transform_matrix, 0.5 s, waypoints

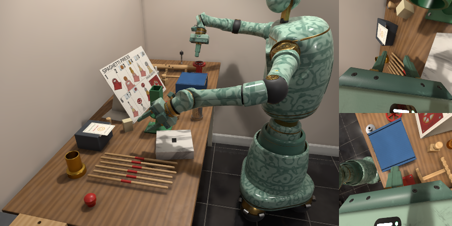R 555 -99 195, 3 46 -89, 100 -7 0, 0. L 596 608 123, 81 14 -57, -56 -10 -82, 46. Base. Camera 216 1363 659, 30 -81 -50, -95 -32 -3
right matrix: 0.062 0.998 0.034 0.555 0.884 -0.070 0.462 -0.099 0.463 0.001 -0.886 0.195; gripper: 0.000
left matrix: 0.173 -0.562 0.809 0.596 -0.985 -0.096 0.144 0.608 -0.004 -0.822 -0.570 0.123; gripper: 0.046
base: 0.000 0.000 0.000

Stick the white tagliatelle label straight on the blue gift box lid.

right matrix: 0.062 0.998 0.032 0.557 0.885 -0.070 0.460 -0.097 0.461 0.000 -0.887 0.194; gripper: 0.001
left matrix: 0.173 -0.563 0.808 0.598 -0.985 -0.097 0.143 0.610 -0.002 -0.820 -0.572 0.121
base: 0.041 0.063 -0.078
